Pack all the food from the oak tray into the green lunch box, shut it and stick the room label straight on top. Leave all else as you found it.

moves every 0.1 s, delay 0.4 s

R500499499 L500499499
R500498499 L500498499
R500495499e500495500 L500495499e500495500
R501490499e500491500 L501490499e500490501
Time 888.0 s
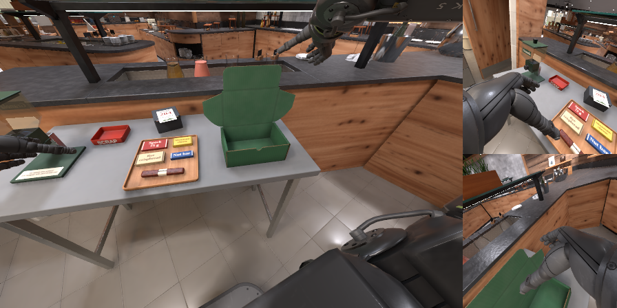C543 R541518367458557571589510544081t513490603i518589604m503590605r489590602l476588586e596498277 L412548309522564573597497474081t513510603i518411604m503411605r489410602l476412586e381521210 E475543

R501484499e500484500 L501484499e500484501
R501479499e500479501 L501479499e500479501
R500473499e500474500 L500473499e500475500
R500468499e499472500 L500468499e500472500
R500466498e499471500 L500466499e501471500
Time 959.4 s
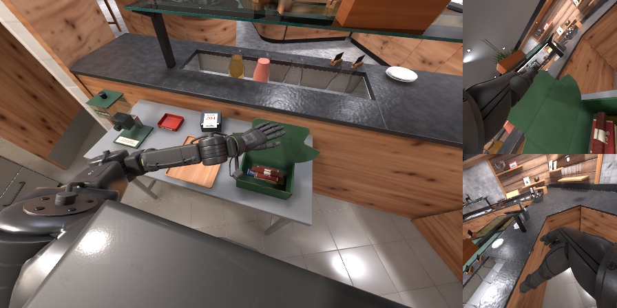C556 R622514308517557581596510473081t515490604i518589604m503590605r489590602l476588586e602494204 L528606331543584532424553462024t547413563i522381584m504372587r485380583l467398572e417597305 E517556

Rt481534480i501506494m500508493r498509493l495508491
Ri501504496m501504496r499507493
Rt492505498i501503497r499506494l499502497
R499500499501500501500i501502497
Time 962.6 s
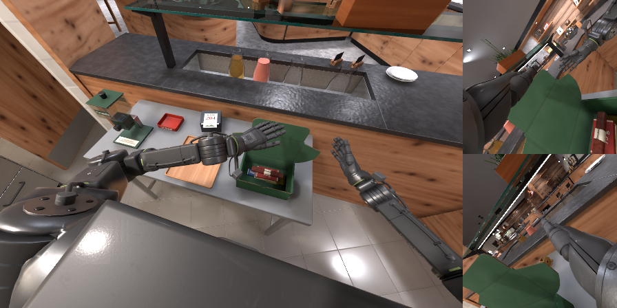C556 R590619335416504554554506584025t547587562i523621581m504629585r485622582l468601575e616592222 L527606331543584532424553462025t546413562i522379581m504371586r485378582l466397572e417597304 E517556

hold
Rl500500499
hold
R499498498
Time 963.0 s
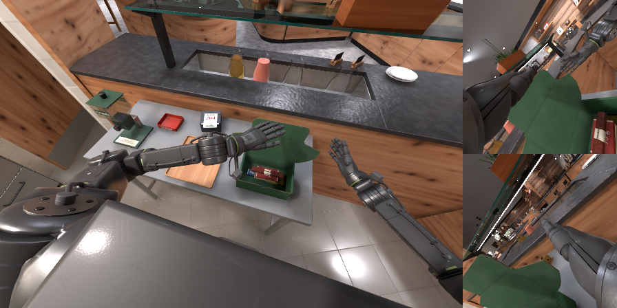C556 R589620336416503554554509583025t547587562i523621581m504629585r485622582l467602574e616593223 L527606331543584532424553462025t546413562i522379581m504371586r485378582l466397572e417597304 E517556

Rl501500500
Rl500503497
hold
hold
Rl500500499 L503501513
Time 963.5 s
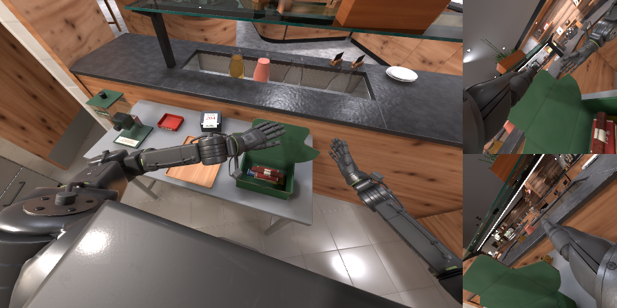C556 R589620336416503554554508583025t547587562i523621581m504629585r485622582l467601575e616593223 L527606331543584532424553462025t546413562i522379581m504371586r485378582l466397572e417597304 E517556

Rl500500499 L507502528
L510503540
L510504543
L508507537
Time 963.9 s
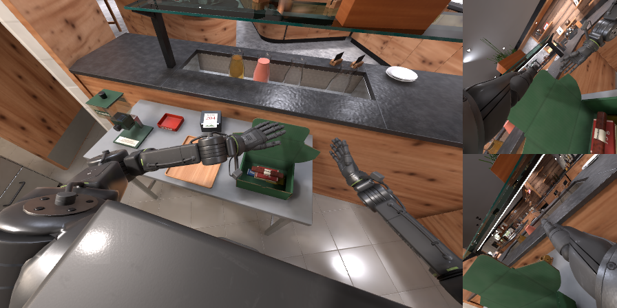C556 R589620335416503554554508583025t547587562i523621581m504629585r485622582l467603572e616592222 L527606331543584532424553462025t546413562i522379581m504371586r485378582l466397572e417597304 E517556

L506510527
L502511513
L499509502
L497508494
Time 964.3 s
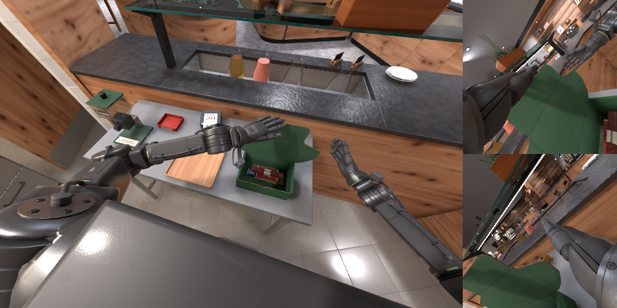C556 R589620336416503554554508583025t547587562i523621581m504629585r485622582l467603571e616592222 L530607341543584532424553462025t546413562i522379581m504371586r485378582l466397572e420595308 E517556

L497506491
L496507489i500501500
L496508487
L495509486i501502502
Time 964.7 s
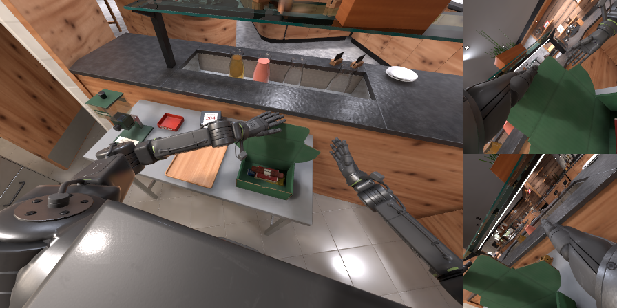C556 R589619335416503554554508583025t547587562i523621581m504629585r485622582l467603571e616592222 L532611347543584532424553462025t546413562i522379581m504371586r485378582l466397572e422595309 E517556

L495510485i501503503
L495512483
R499499500 L494514482i502504504
L493518480m500501502
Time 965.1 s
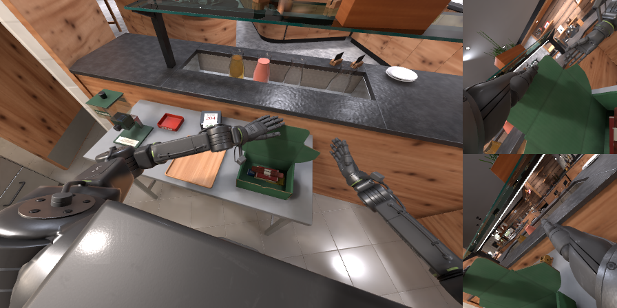C556 R589619335416503554554508583025t547587562i523621581m504629585r485622582l467603571e616592223 L531612345544584532425554462026t546413562i522377578m504371586r485378582l466397572e421597307 E517556

L493523480i502505505
L494530480i501506506
L495536483498499503500i501506506m500505506
L497537489503499501500i500506505
